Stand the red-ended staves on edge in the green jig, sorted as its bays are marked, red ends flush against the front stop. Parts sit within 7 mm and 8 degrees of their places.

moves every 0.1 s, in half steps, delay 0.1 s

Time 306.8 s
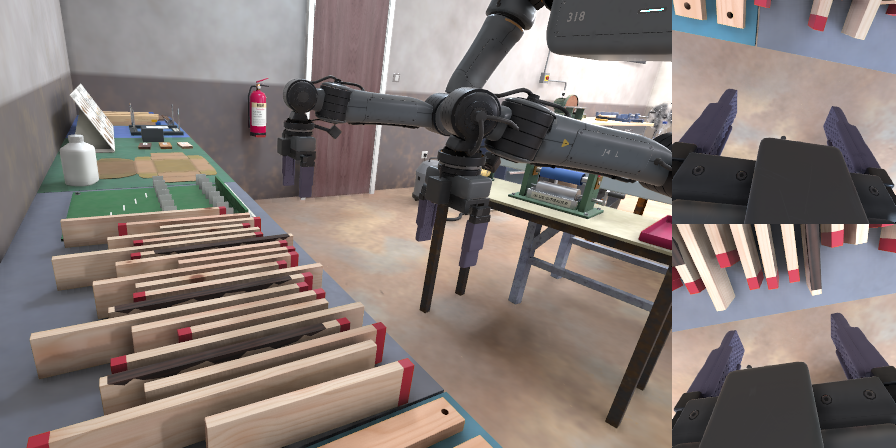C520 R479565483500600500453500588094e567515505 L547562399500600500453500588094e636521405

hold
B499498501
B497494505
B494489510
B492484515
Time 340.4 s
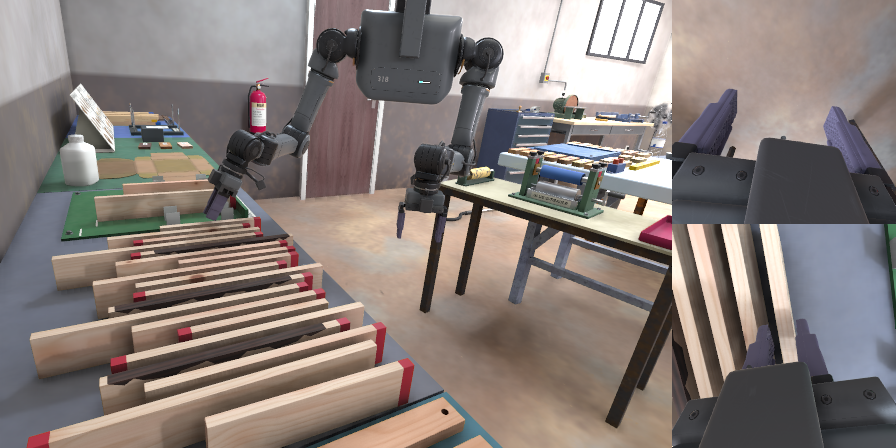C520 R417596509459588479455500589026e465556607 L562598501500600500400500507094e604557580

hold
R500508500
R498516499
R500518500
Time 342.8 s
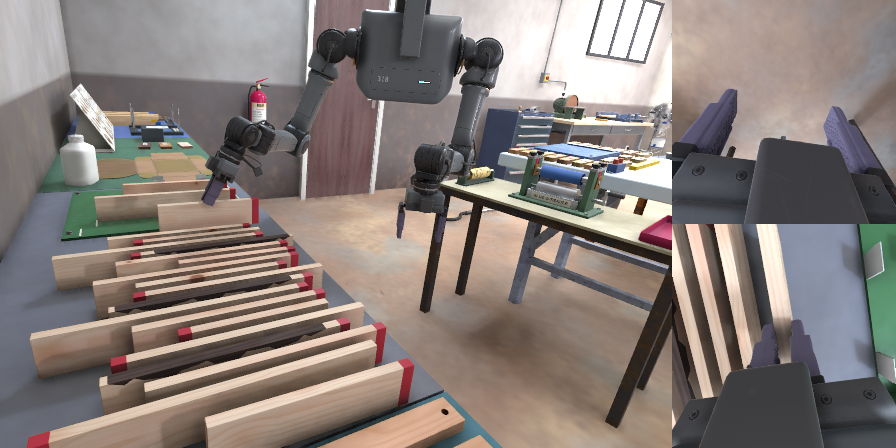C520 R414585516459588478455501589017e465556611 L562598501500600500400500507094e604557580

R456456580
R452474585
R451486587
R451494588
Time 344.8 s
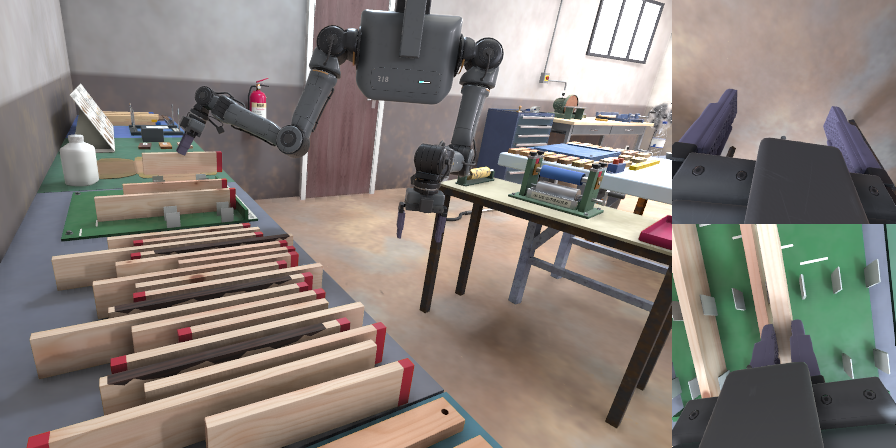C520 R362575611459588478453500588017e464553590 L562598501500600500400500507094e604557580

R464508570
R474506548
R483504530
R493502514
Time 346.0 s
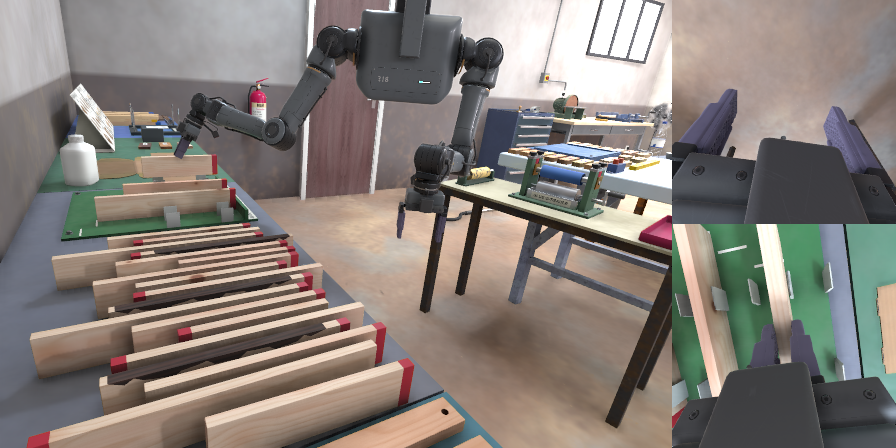C520 R353583628459588478453500588017e453549597 L562598501500600500400500507094e604557580

R503566503
R505556504
R507536505
R506522502
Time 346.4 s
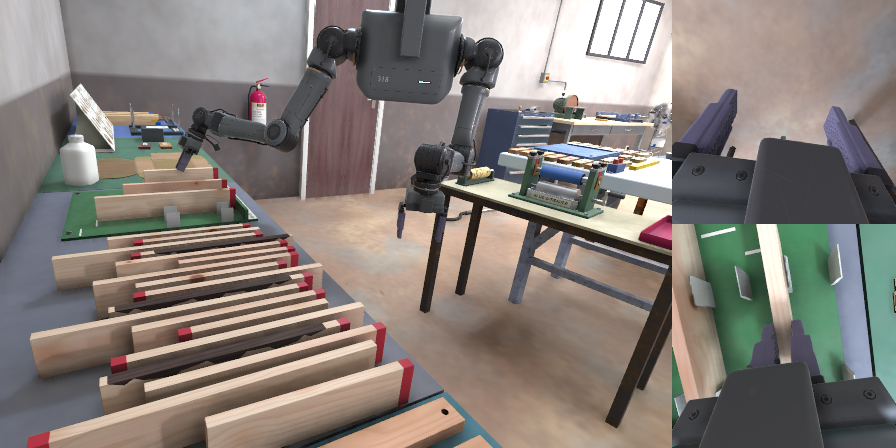C520 R353596629459588478453500588017e455550597 L562598501500600500400500507094e604557580

R504514501
hold
hold
hold
R500500500500500500510
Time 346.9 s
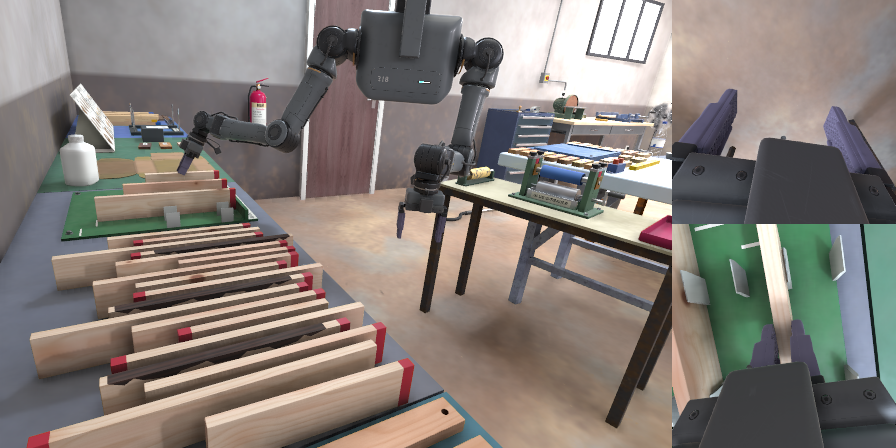C520 R354598629459589478453500588017e456551597 L562598501500600500400500507094e604557580

R500500500500500500503
hold
hold
hold
hold
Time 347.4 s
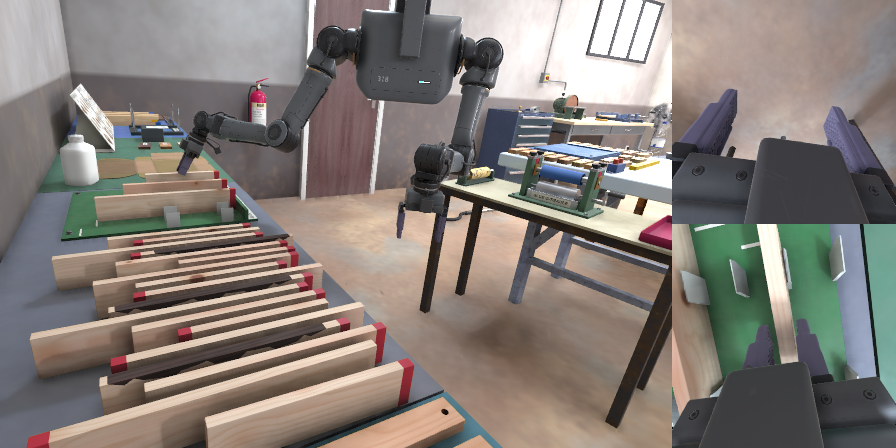C520 R354598629459589478453500588026e456551597 L562598501500600500400500507094e604557580

hold
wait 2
R504486501500500500506
R508468503
R511446500
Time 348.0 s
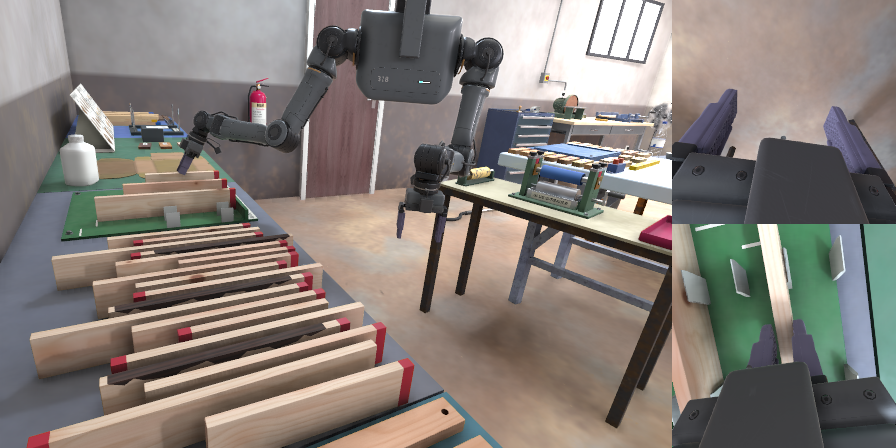C520 R354597629459589478453500588020e456551597 L562598501500600500400500507094e604557580

R514432490
R522444470
R530466447
R538486426
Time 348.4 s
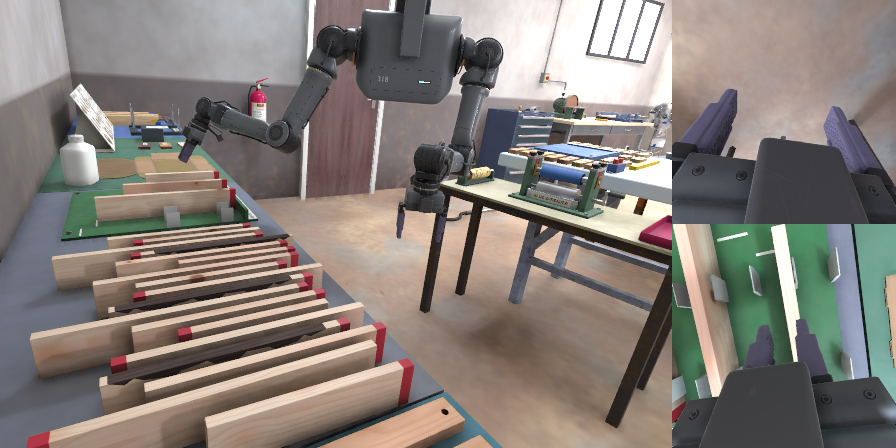C520 R358584626459588478453500588026e458551594 L562598501500600500400500507094e604557580

R541496413
R541500406
R541500406
R541500406
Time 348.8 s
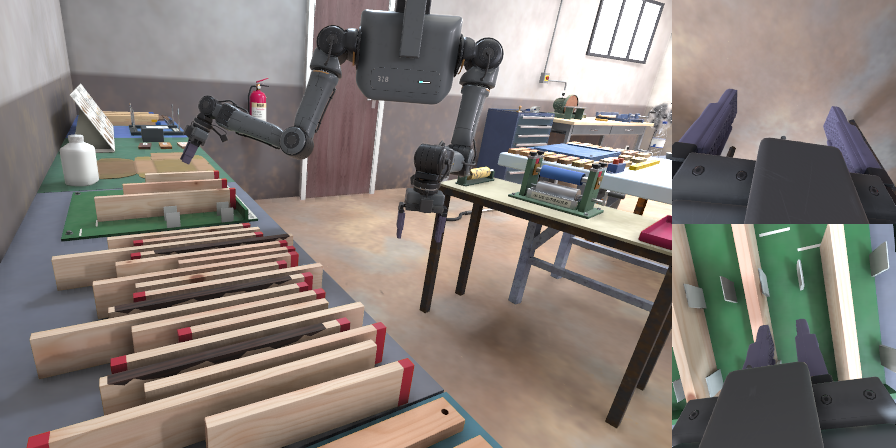C520 R366582608459589478453500589026e471555588 L562598501500600500400500507094e604557580

R541502406
R538502407
R536500407
R535498404499500502500
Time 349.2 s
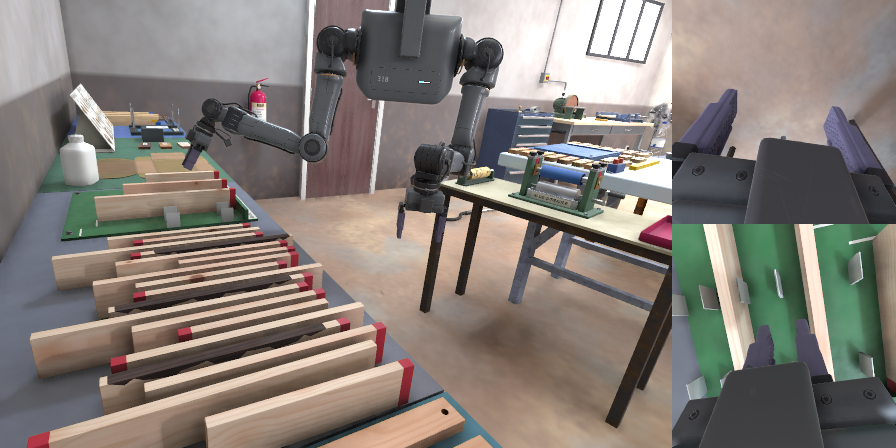C520 R375583587459589479453500588026e485558591 L562598501500600500400500507094e604557580

R533500404
R535500404
R533498404
R532500401498500499500
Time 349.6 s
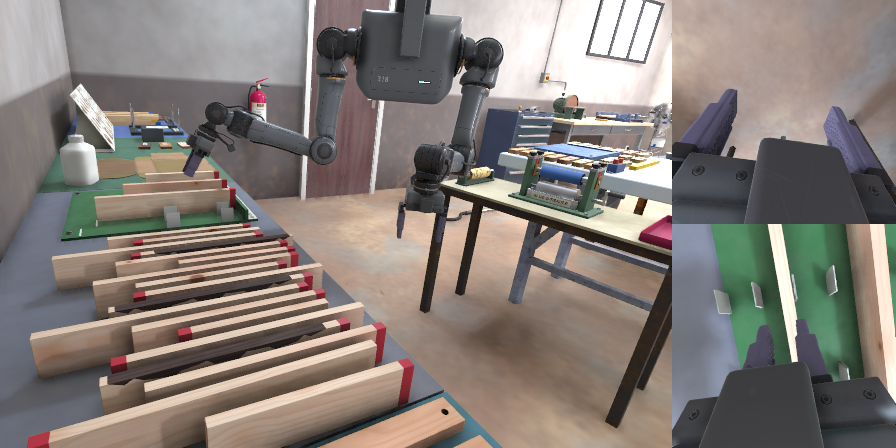C520 R383583566458588479454499589026e489561602 L562598501500600500400500507094e604557580

R530500400
R530500400
R532500401
R530500400
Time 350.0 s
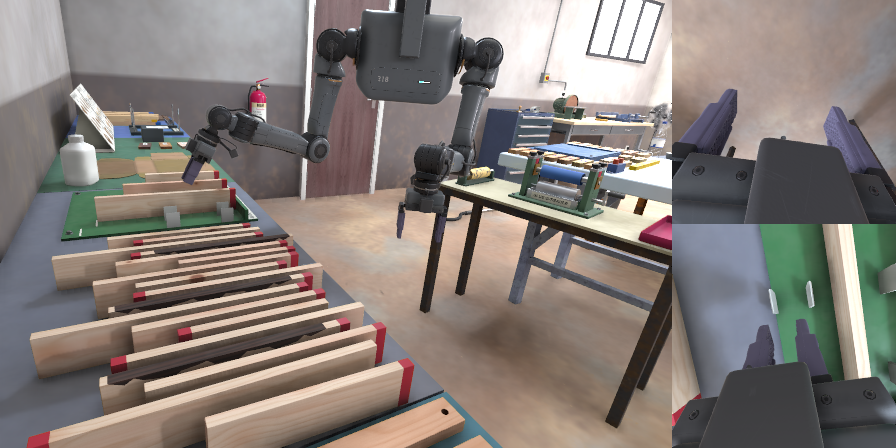C520 R390583544458588479454500589026e481560610 L562598501500600500400500507094e604557580

R528498400
R528498400
R528502400
R527516397
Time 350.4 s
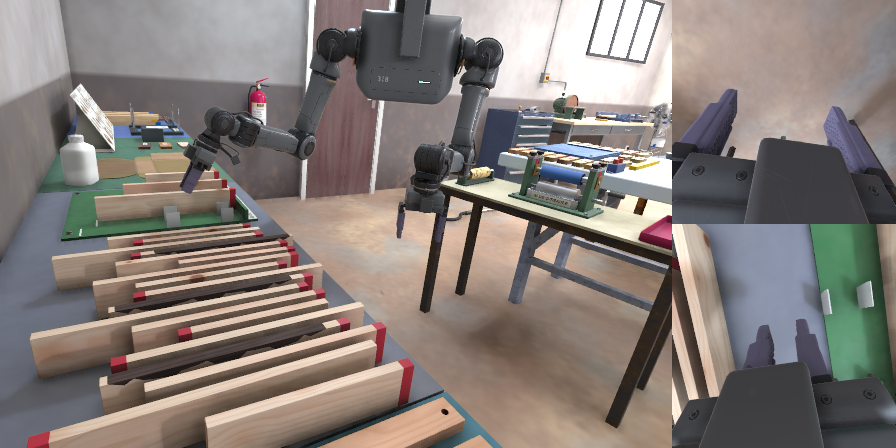C520 R397583522458588479454500589026e469557606 L562598501500600500400500507094e604557580

R526530399
R524544406
R520550416
R513542436
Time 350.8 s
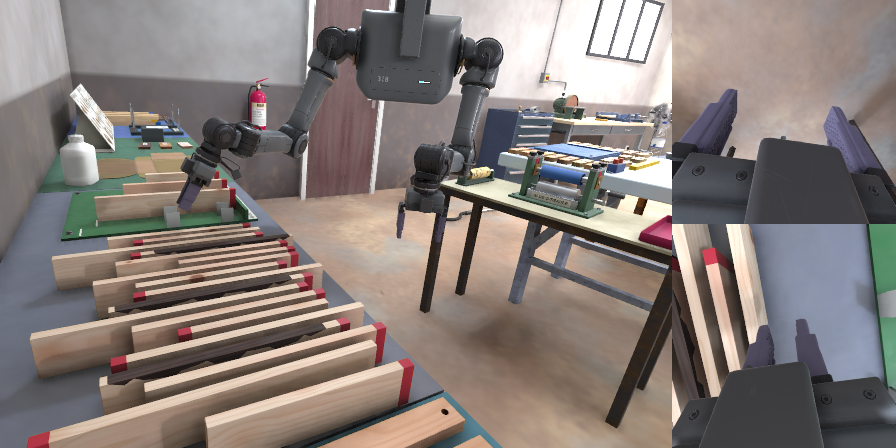C520 R402589501458588479454500589026e464553592 L562598501500600500400500507094e604557580

R506526460
R502514482
hold
hold
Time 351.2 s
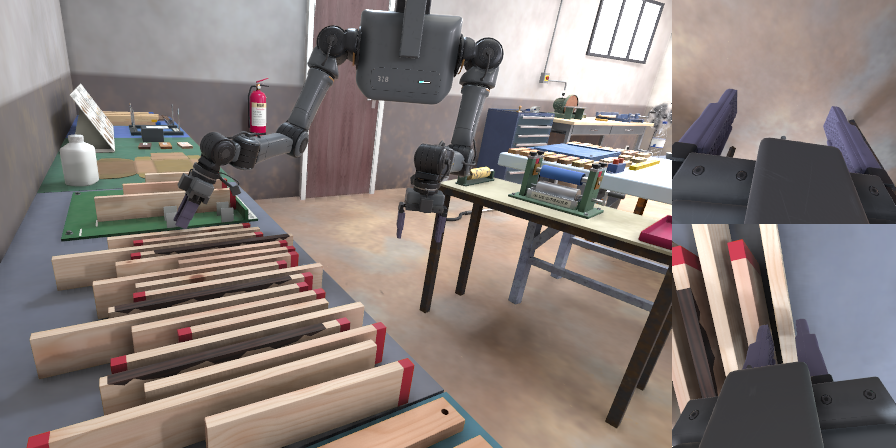C520 R404595491458588478454500589026e465551583 L562598501500600500400500507094e604557580

hold
R499508502
R497516501
R500518500
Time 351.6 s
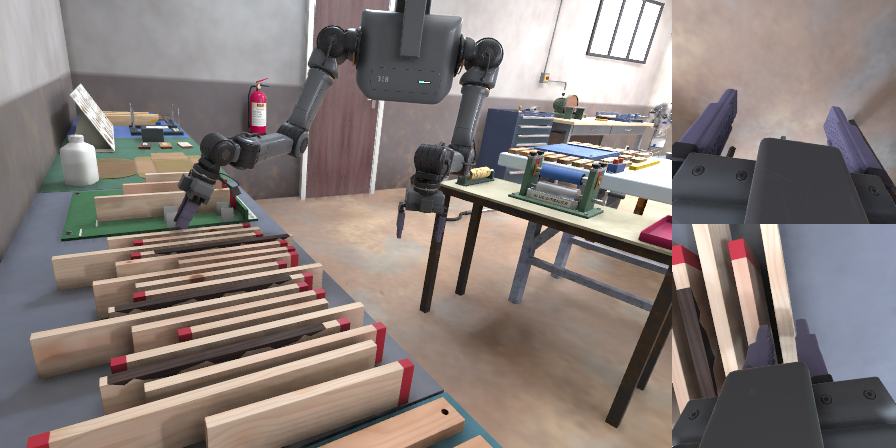C520 R404596491458588478454500589026e465551583 L562598501500600500400500507094e604557580

R500514500500502500500
R500508500
hold
hold
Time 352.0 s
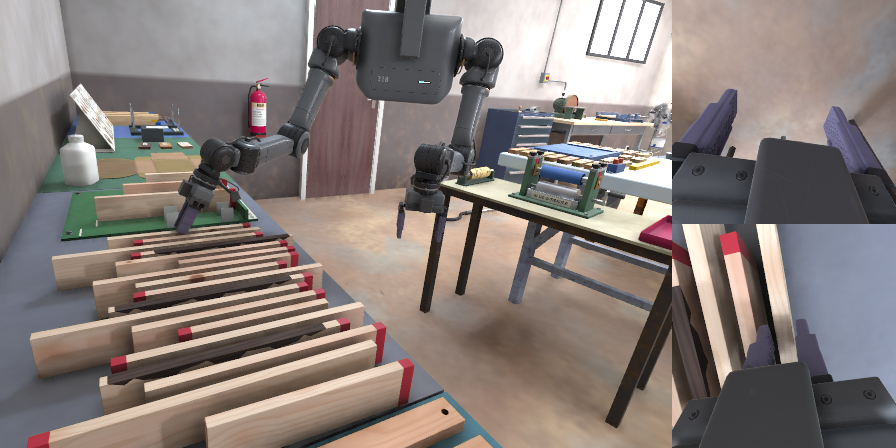C520 R404599491458588479455500589026e466551583 L562598501500600500400500507094e604557580

R500500500
R500500500500500500474
hold
hold
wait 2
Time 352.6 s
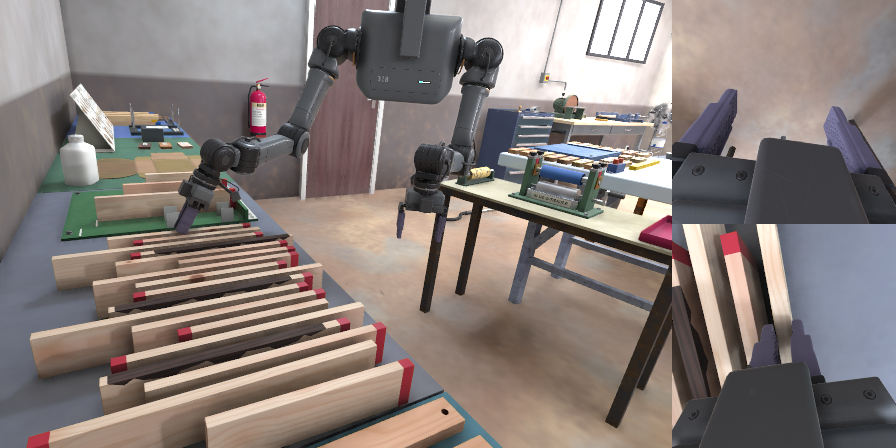C520 R404599491458588479455500589018e466551583 L562598501500600500400500507094e604557580

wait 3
R497488501
R497470503
R492446516
R487428529
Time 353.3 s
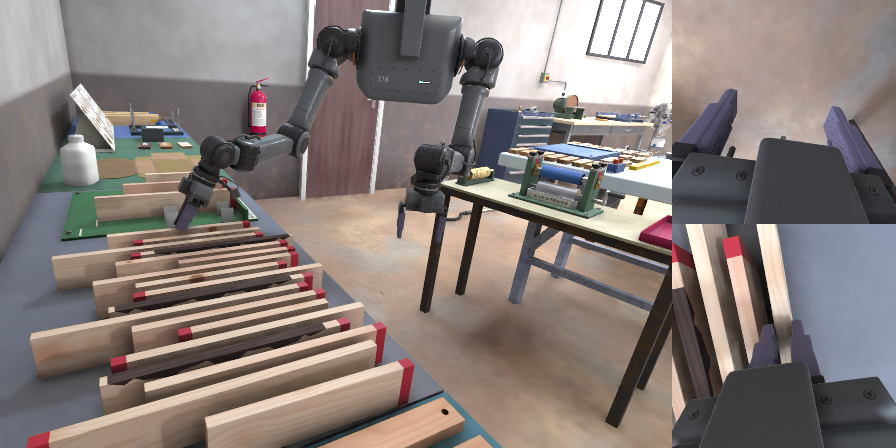C520 R404596491458588479455500589017e465551583 L562598501500600500400500507094e604557580

R481422546
R474424561
R467438573
R464452581
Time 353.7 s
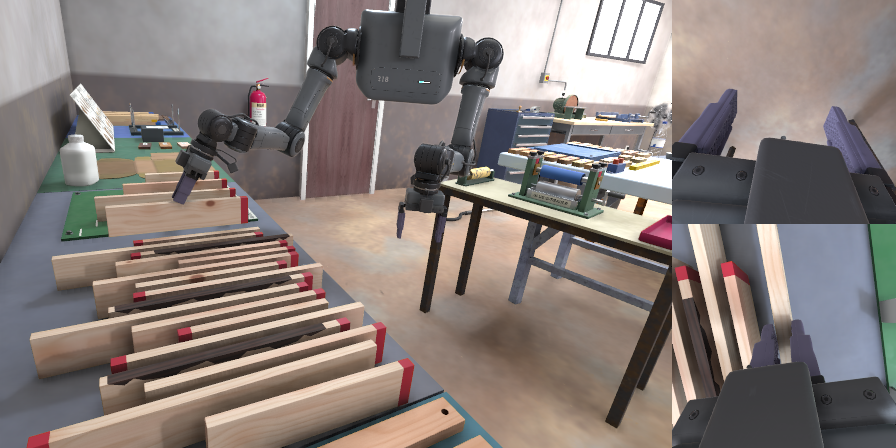C520 R400580501458588478454500589017e461552591 L562598501500600500400500507094e604557580

R462472586500498500500
R461486588
R463496591
R461500590
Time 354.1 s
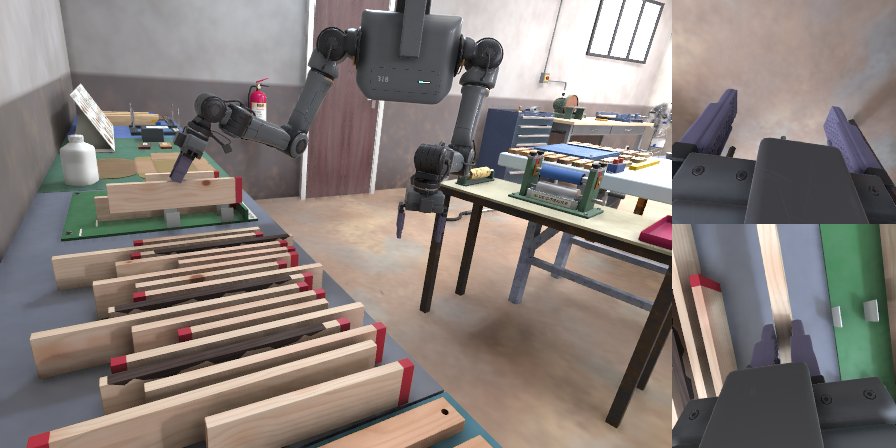C520 R392573519459588478453501588017e464555600 L562598501500600500400500507094e604557580

R461500590
R461500588
R461500588
R461498588
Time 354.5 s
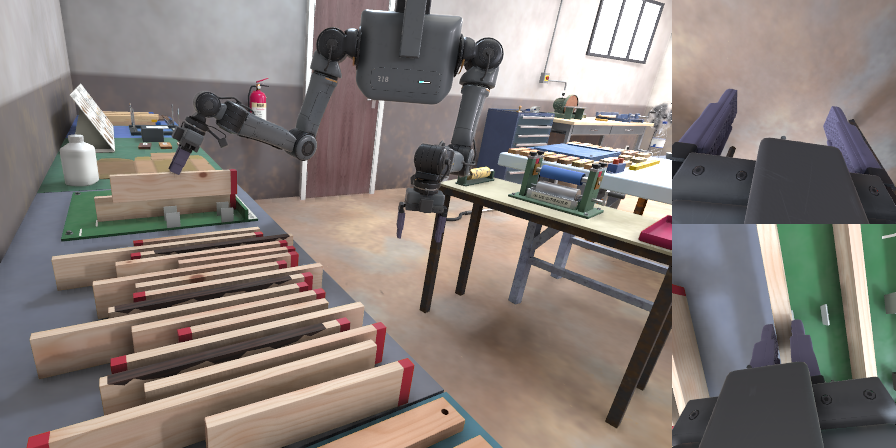C520 R383573539459588478453501588017e472558603 L562598501500600500400500507094e604557580

R461498588
R461500588
R461500588
R463500589
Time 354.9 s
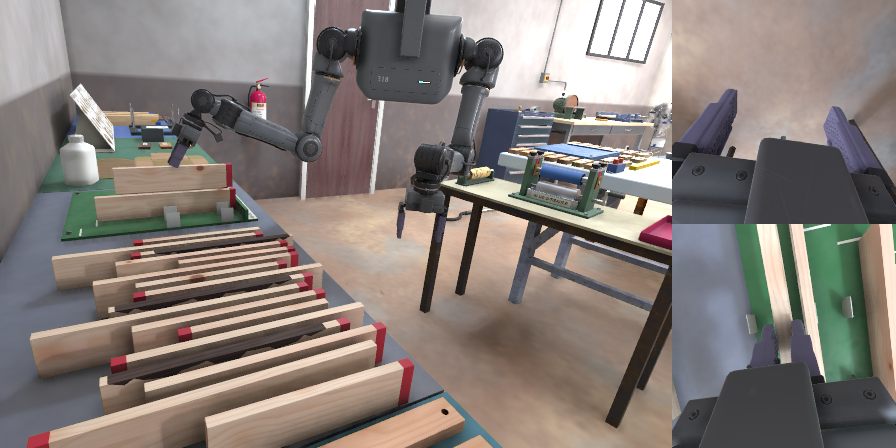C520 R375573559459588478453501588017e476559599 L562598501500600500400500507094e604557580

R463500589
R462502586502500501500
R464506581
R470508570
